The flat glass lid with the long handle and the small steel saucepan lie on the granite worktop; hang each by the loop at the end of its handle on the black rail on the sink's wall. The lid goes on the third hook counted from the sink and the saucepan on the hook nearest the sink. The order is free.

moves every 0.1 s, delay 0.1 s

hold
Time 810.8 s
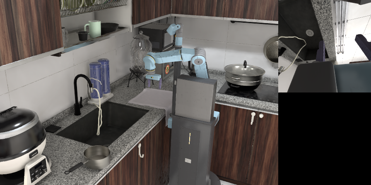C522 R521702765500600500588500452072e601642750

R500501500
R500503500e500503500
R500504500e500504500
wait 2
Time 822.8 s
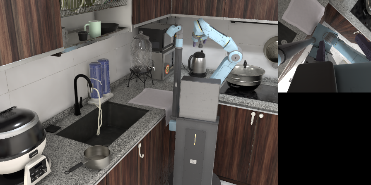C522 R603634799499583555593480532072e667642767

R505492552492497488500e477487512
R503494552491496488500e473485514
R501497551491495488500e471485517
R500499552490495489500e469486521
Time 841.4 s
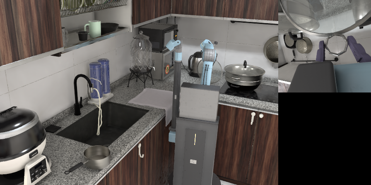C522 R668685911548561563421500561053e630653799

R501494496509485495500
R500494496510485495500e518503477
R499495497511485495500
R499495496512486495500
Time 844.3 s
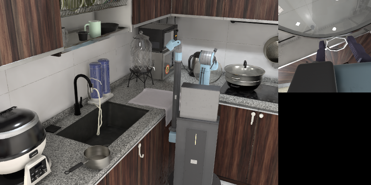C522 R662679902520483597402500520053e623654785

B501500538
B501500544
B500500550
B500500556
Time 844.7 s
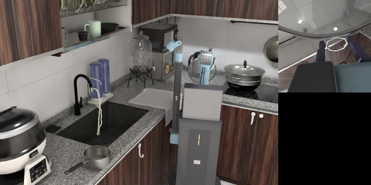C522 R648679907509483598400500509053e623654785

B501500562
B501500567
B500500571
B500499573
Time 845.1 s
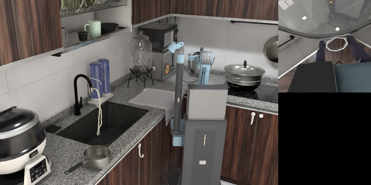C522 R625679910490483598400500490053e623654786

B501499576
B501500580
B501500582
B501499581
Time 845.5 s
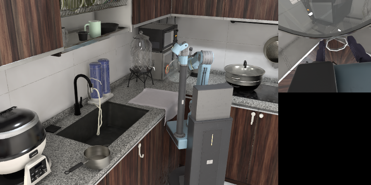C522 R595679908468483593406500467053e622654787

B500499583
B500500583
B501500582
B501499580
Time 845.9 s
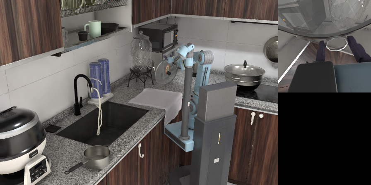C522 R565679897445483582417500444053e622654787

B500499577
B500499575
R500499500 B500499570
B500500566
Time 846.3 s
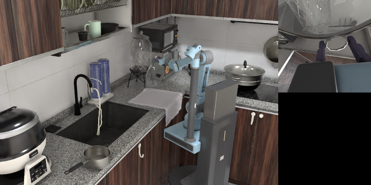C522 R540679881427483566433500426053e621654787

B500500562
B500500557
B500500552
B500500546
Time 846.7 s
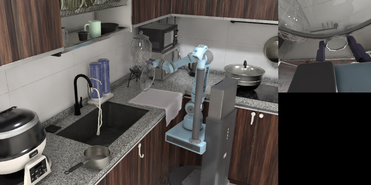C522 R523679864416483551448500415053e621654788

B500500540
B500500533
B500500525
B500500518
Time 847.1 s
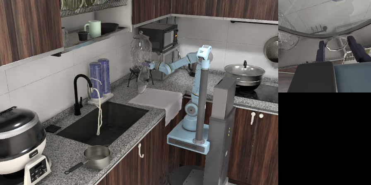C522 R514679851410483540459500409053e620654787

B500500511
hold
hold
hold
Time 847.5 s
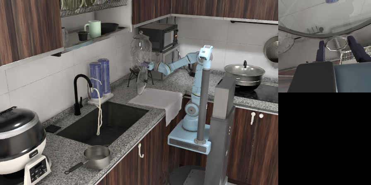C522 R511679847409483537463500407053e620654787

hold
hold
R500498500
R500493500e500494500
R500487500e500487500
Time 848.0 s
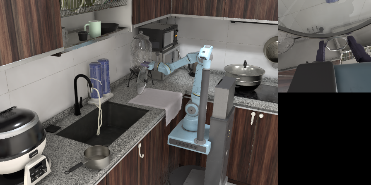C522 R511679847409483537463500407053e620654787

R500481500e500482500
R500477500e501481499
R500474500e503480499
R501477500e502480500
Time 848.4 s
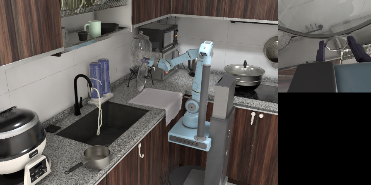C522 R511670847409483537463500407053e620647787

R500479500e500480500
R500480500e500480500
R500479500e500480500
R500480500e500480500
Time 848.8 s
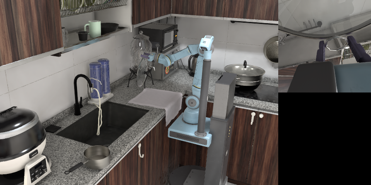C522 R511660847409483537463500407053e621638787

R500479500e500480500
R500478500e500480499
R500480500e500480500
R500481500e500480500
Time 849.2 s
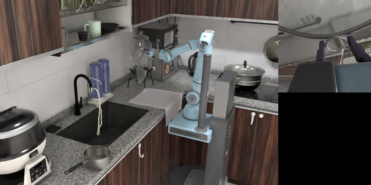C522 R511651847409483537463500407053e621629787

R500481500e500480500
R500479499e500480500
R500478500e501480500
R500479500e500480500
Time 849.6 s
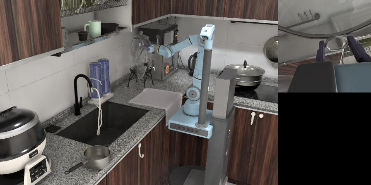C522 R511643847409483537463500407053e621620787

R501480500e500480500
R500484500e498480500
R500488500e497483501
Re498491501
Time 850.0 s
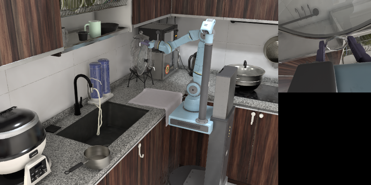C522 R511635847409483537463500407053e620612787

hold
hold
hold
hold
R495498506
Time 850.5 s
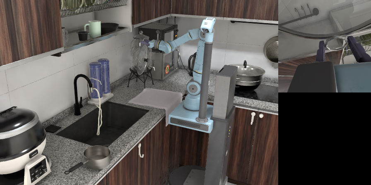C522 R511635847409483537463500407053e620609787

R489499513500502500500
R482500521499503500500
R478499526499503500500
R472499532499504499500
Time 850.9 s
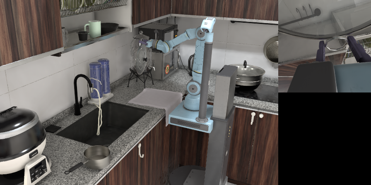C522 R507635852409483539460500408053e614609790

R468499537499504499500
R465500540499505499500
R464500542499505499500
R464499542499505499500
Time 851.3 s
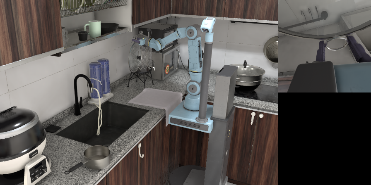C522 R493635868412485545455500411053e597609799

R465499541499505499500
R466499540500506500500
R466499539500506500500
R466500538499507500500
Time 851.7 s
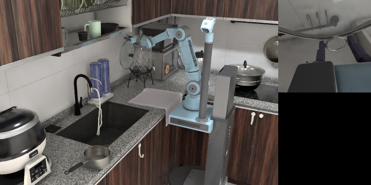C522 R478635887416487552447500415053e579615809

R470499539499507500500
R475499539500506500500e461523514
R481499540500506501500e463524511
R487498537500505501500e472522516
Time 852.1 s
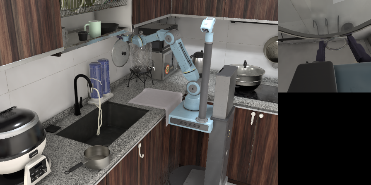C522 R465636905421488560439500421053e562624818

R493499536
R499499535500502500500
R501499531500502500500
R501498523
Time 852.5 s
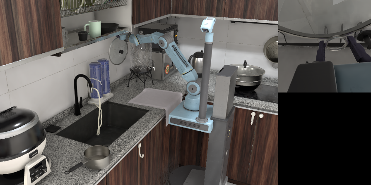C522 R461636921425488564435500424053e553633827

R501498516
R501499508
hold
R500498499
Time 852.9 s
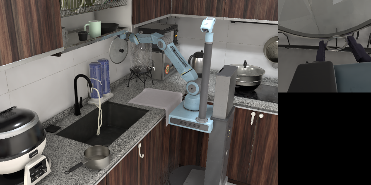C522 R461636929425488565434500425053e552636833

hold
R499498500
R494499503
R488499507
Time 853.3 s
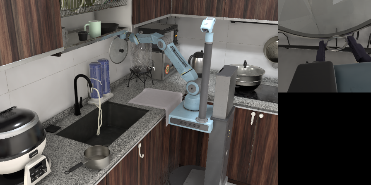C522 R461636929425488565434500425053e552636833

R484500509
R484499509500501500500
R486501507
R488505505
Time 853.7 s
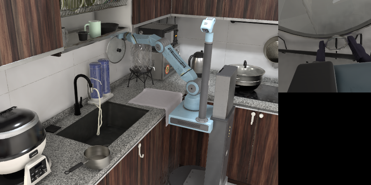C522 R454636932426488566434500425053e547643838

R493508503
R497509502500500501500
R499509501
R500508500
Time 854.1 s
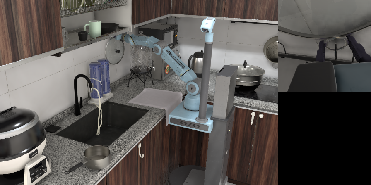C522 R451640934425488566434500425053e544648840

R500504500
hold
hold
hold
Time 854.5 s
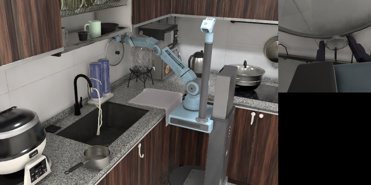C522 R451642934426488566434500425053e543648840

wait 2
R500500500
R500501500500500500511
R500501499
hold
